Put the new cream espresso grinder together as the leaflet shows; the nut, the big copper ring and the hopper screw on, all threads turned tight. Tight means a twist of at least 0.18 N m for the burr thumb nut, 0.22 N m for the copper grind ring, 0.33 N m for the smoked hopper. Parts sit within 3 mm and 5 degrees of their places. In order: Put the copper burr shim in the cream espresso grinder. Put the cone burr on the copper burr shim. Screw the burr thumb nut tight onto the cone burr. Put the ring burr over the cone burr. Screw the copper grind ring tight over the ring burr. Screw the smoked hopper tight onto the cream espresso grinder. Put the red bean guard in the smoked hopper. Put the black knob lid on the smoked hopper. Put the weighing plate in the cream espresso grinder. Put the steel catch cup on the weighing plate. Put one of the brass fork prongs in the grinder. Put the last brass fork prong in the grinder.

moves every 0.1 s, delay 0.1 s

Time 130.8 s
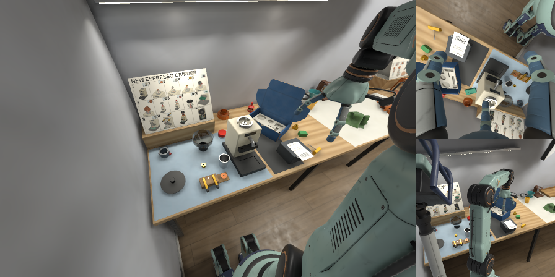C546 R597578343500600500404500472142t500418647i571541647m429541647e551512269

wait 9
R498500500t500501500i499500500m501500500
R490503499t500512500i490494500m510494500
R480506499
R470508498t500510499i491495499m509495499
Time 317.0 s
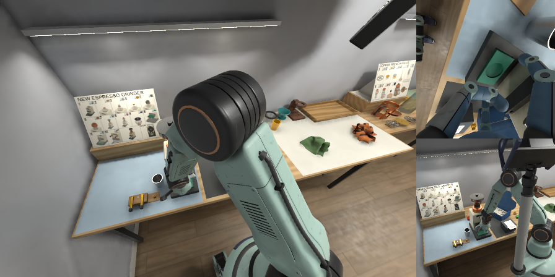C546 R468671327494597525478474594098t500527598i563536647m437536646e502531291

Rt500499499
R501499500t500492515i476487500m524486500
R500493500500503500500t500462542i479488500m522488500
R498486499500506500500t500429546
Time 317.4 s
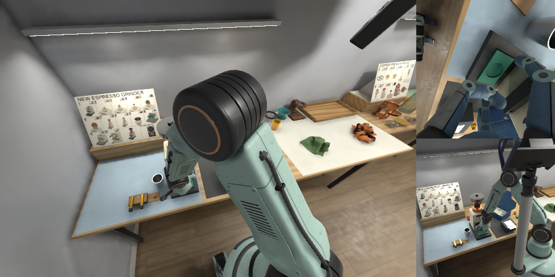C546 R468670327495597526479474594065t500515617i546527647m454526647e503531290

R492475497501511500500
R485466495501515499500t500465509m501499500
R473467495501516499500t500486501
R461474498501517500500t500496499
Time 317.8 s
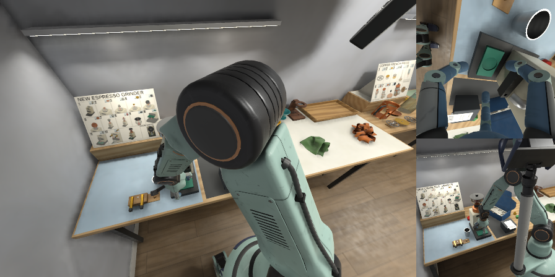C546 R461657325501596528498472596079t500454648i542524647m458524647e505526284

R452483508501518500500t500498499
R450493519501517500500
R452504527502517500500
R458513530503517500500
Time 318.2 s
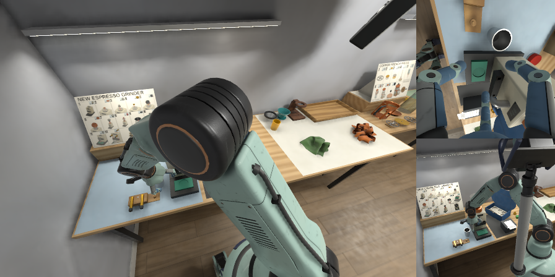C546 R441653332509596528524471593080t500452647i542524647m458524647e493535286

R470521525504516500500
R482526517504515500500
R491522509503511501500
R497515504503507501500
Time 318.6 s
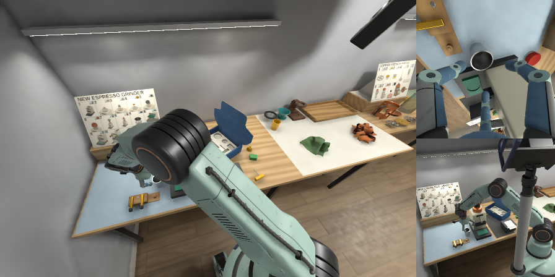C546 R432663340516594529543467584080t500452647i542524647m458524647e482549291

R500507501
hold
R500500500500500500500
hold
hold
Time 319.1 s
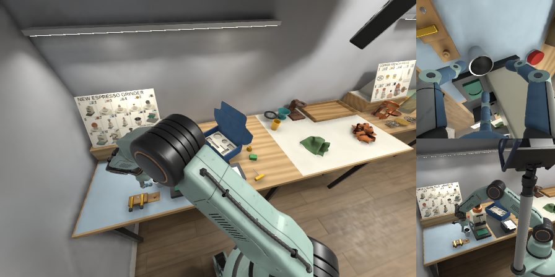C546 R431665340517594530546465582080t500452647i542524647m458524647e481550291

R499506500t500505500i496498500m504498500
R498513499
R497520499t500505500i496498500m504498500
R498523500t500505500i495497500m504498500
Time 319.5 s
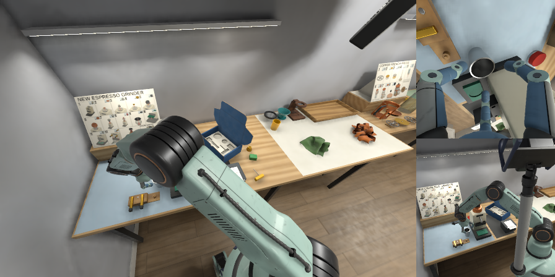C546 R431668340517594530546466582073t500456647i539523647m461522647e479554292

R499520500t500505500m504498500
R500514500t500505500i495497500m504498500
R500507500t500505500i495497500m504497500
Rt500505500i495497500m504497500
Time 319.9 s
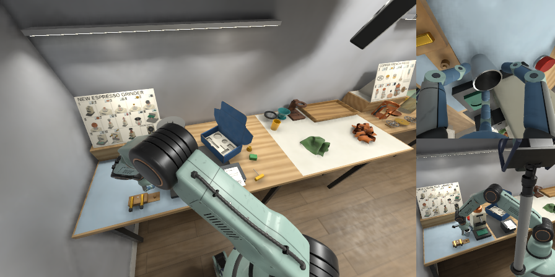C546 R430676340517594530546465582062t500462647i534520647m465520647e477558293

Rt500506500i495497500m505497500
Rt500506500i495497500m505498500
Rt500506500i499499500m502500500
Rt500503499i496497499m504498499
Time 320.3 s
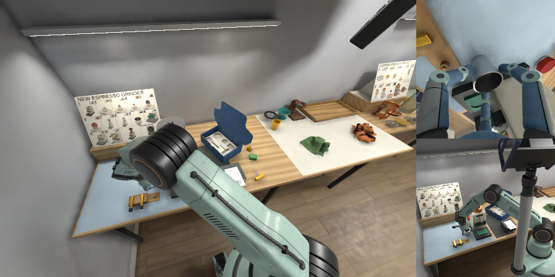C546 R430676340517594530546465582052t500469647i530517647m469518647e477558293

Rt500505498i491495497m509494497
Rt500508497i486493495m513491496
Rm512493496
Rt500508497
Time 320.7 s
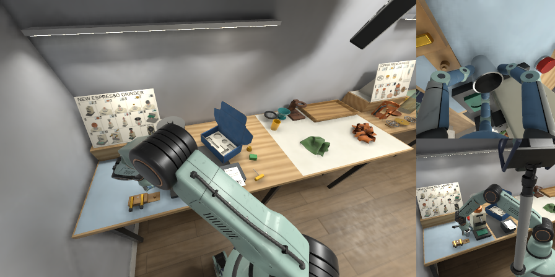C546 R430676340517594530546466582049t500469647i529516646m470517647e477558293

Ri488495496
hold
R501499500
R502493498499499500500
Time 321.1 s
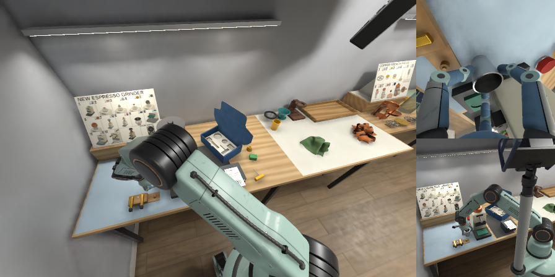C546 R431676340517594530546466582049t500469646i529516646m470517647e477558293

R504487494499497500500
R512480484499491501500
R522476474499485501500
R533475471499481500500
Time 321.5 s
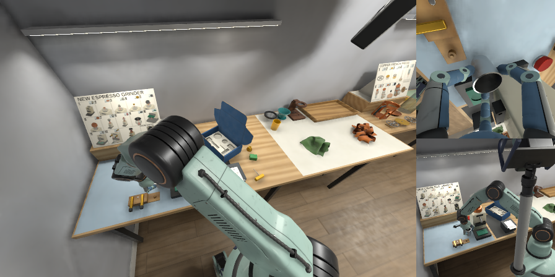C546 R436668334511594531535467588049t500469646i529516646m470517647e483546289

R541479474499478500500
R547486486499477500500
R550494500500478499500
R545502514501478499500
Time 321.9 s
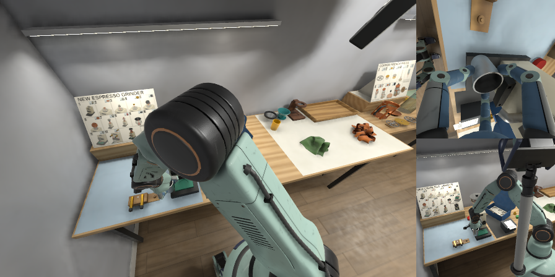C546 R455662327500595532504468595049t500469646i529516646m470517647e498531285

R535507521501479499500
R524508519501484499500
R514505513501489499500i488496497m513495496
R506502506
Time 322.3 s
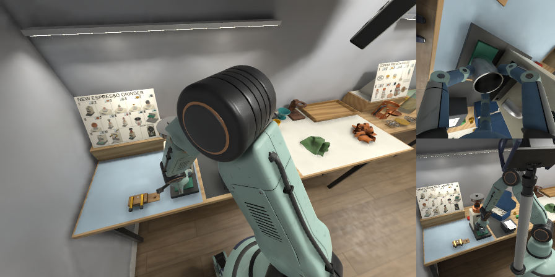C546 R466665334492594533480466592049t500469646i529516646m470517647e505529290

hold
R500500500500500500500
hold
hold
R498501502
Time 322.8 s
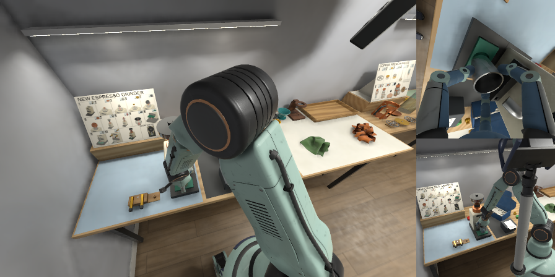C546 R466665335492594533478466592049t500470646i529517647m470517647e505529290

R497502503499500500500
R498503502
R499504501499500500500
R500504500
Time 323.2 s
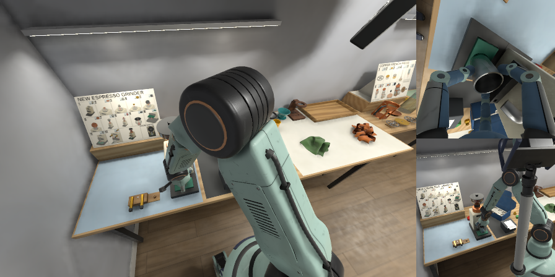C546 R466666336492595531478468592049t500470646i529517647m470517647e504530292

R500505500
R500505500
R500505500
hold
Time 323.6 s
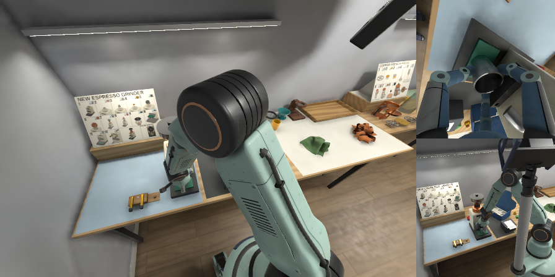C546 R466669336492595531478468592049t500470646i529517647m470517646e503532293

hold
Ri487496496
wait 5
R499500501t500504499i493498498m507497498
Rt500501500i499500500m501500500
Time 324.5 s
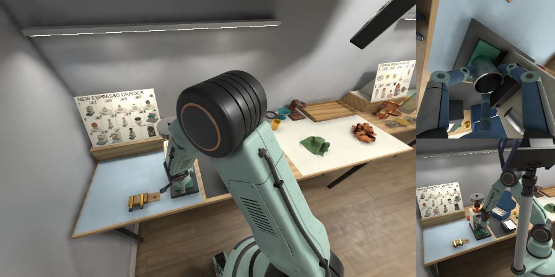C546 R466669336492595531478468592049t500470646i529517647m470517646e503532293

R500500500t500498500i502501500m499501500
Rt500496500i503502500m497502500
Rt500495500i503502500m497502500
Rt500497500
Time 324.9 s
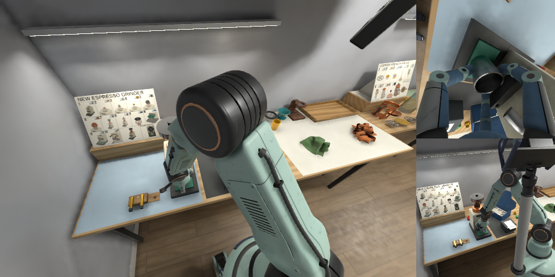C546 R466669336492595531478468592056t500467646i531518647m467519647e503532293

Rt500497500m500499500
Rm501499500
Rt500498500
hold
R500498500t500499500
R500496500
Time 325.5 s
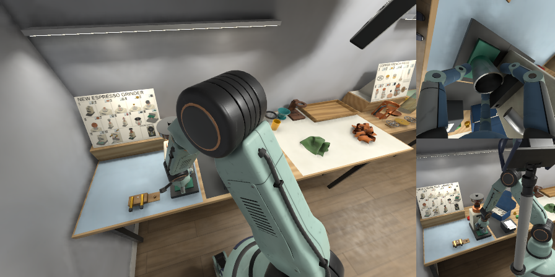C546 R466669336492595531478468592060t500462646i533519647m467519647e503532293

R500494500
R500492500
R500493499
hold
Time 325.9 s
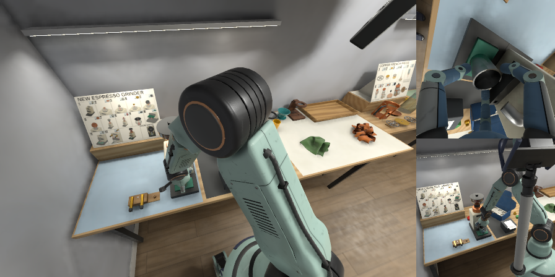C546 R465666336492595531478468592060t500462646i533519647m467519647e505530291

hold
R500500501
hold
R500500500
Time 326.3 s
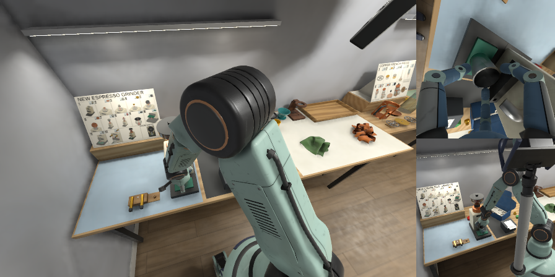C546 R466665336492595531478468592060t500462646i533519647m467519647e505530291

R499497498500499500500t500510500i491494500m509495500
R498491495500498499500t500512500i490494500m510494500
R493487485499496499500t500500499i498499499m502499499
R485487469498493499500t500501499i495497498m506497498
